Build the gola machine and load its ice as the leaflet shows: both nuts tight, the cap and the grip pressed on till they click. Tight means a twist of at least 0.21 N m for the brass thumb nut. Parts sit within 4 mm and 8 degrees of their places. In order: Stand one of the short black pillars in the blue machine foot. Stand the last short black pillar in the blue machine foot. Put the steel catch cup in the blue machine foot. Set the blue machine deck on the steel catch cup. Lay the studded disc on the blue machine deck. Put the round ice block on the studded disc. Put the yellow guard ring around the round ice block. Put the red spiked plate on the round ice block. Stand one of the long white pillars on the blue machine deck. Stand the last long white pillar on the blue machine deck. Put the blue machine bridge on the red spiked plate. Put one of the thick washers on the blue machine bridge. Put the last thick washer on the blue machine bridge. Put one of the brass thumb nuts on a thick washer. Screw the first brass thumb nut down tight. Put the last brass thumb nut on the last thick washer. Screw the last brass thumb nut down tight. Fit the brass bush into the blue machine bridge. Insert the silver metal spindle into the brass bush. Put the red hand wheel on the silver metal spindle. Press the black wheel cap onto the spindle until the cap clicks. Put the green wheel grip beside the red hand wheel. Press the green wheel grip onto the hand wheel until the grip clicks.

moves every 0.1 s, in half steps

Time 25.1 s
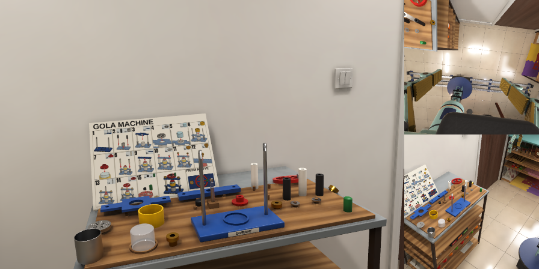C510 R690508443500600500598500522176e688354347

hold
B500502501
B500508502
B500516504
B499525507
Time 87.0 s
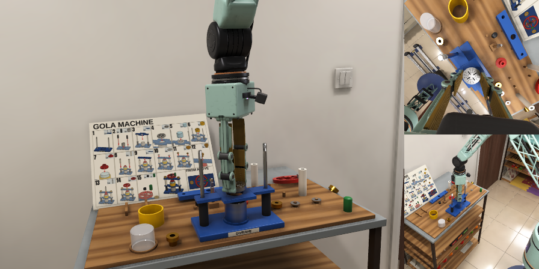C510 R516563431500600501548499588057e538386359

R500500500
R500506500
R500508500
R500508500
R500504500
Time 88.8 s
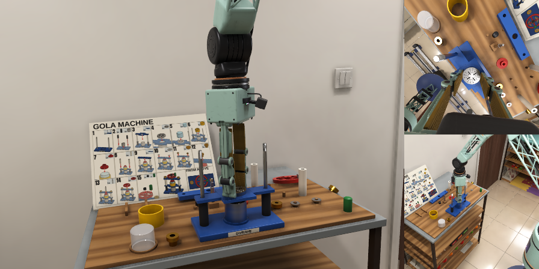C510 R516566431500600501548499588063e538388361

hold
hold
hold
hold
R500484500500500500504
R499468497
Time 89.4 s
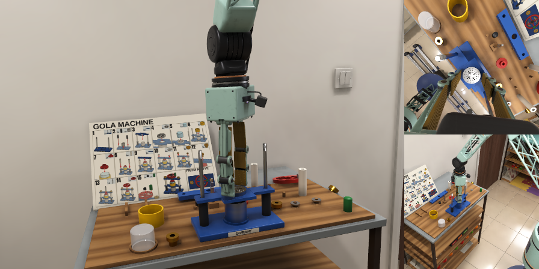C510 R516563431500600501548499588071e538387360

R496454491
R491456484
R485466469
R478478456
R469494440
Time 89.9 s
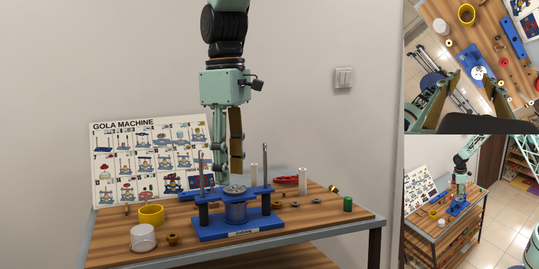C510 R512554423500600501548499588075e538380352

R463504430
R461514426497500501500
R459518430
R456520439
R453520449
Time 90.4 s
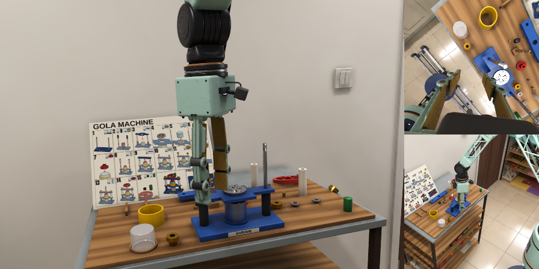C510 R500559405500600501548499588075e530376344

R449522463
R444524474
R437522486
R436522497
R431522506
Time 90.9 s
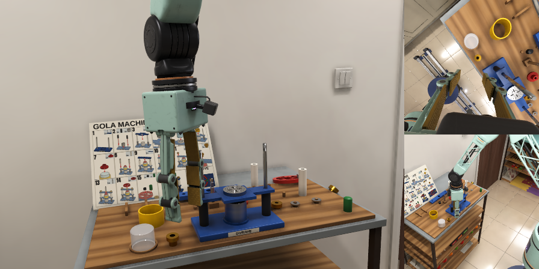C510 R484565400501600500548499588075e518381344

R424522518
R416524525
R412524532
R423522529
R439516524
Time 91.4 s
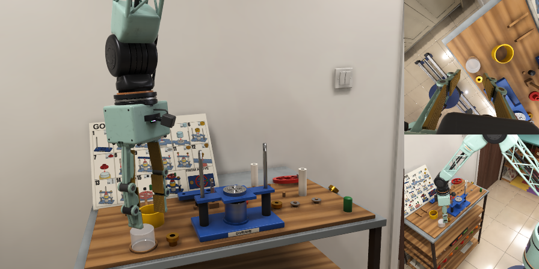C510 R463571408502600499548500588075e505392349

R459510516
R476506510
hold
R497500501
hold
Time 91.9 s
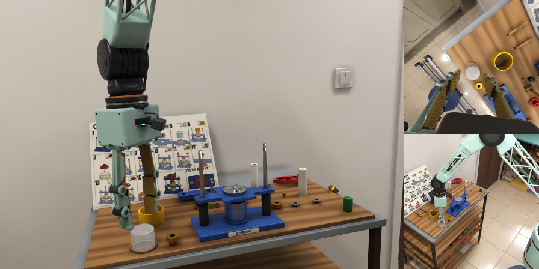C510 R458572409500600500548500588075e501395350

hold
hold
R503516504
R503534506
R502548505
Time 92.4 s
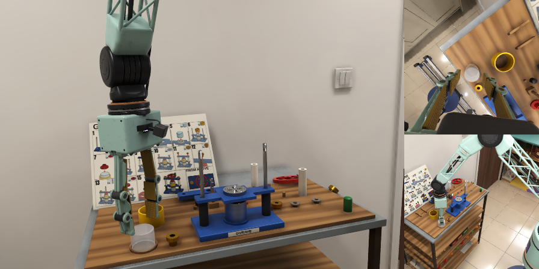C510 R459577410500600500548500588075e501397351

R502548501
R500536500
R500522500
R501508498
hold
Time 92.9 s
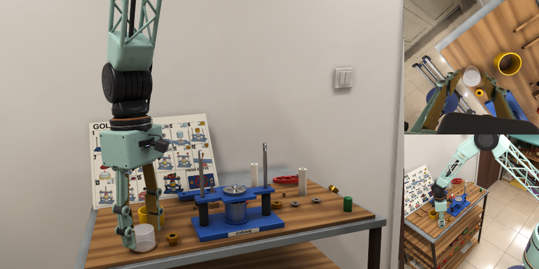C510 R459583410500600500548500588075e498402355

R500500500
R500500500500500500471
hold
hold
hold
hold
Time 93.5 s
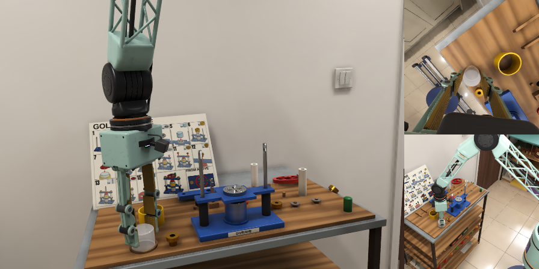C510 R459583410500600500548500588054e498402355

hold
hold
hold
R500484500
R500464500
R503438499
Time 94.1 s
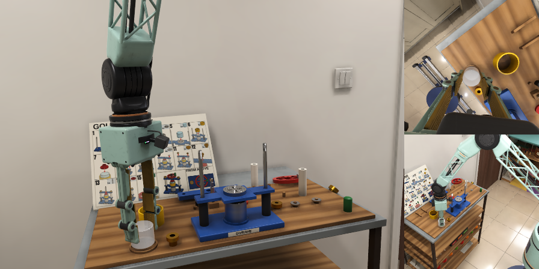C510 R459580410500600500548500588053e500400353

R506426497
R515424494
R520432493
R529444489
R538450484
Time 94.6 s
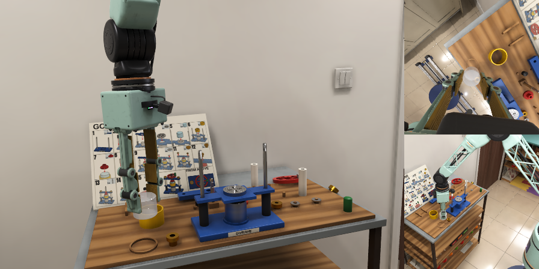C510 R463562408500600500548500588053e507387345

R546460482
R553470479
R563480477
R571486475
R573490479
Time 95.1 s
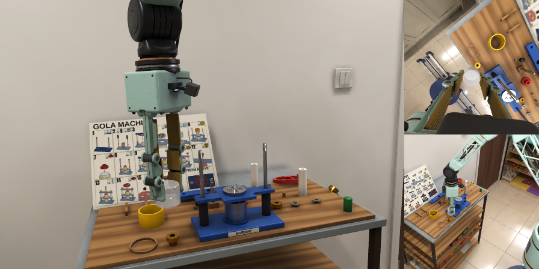C510 R479554402499600501548500588053e518377339

R571494486
R567496498
R563496509
R558494523
R557494533
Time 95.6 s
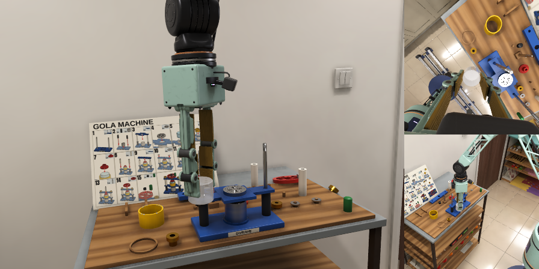C510 R496553402499600500548501588053e529373339

R552494547
R548494558
R546496575
R544496586
R542498582
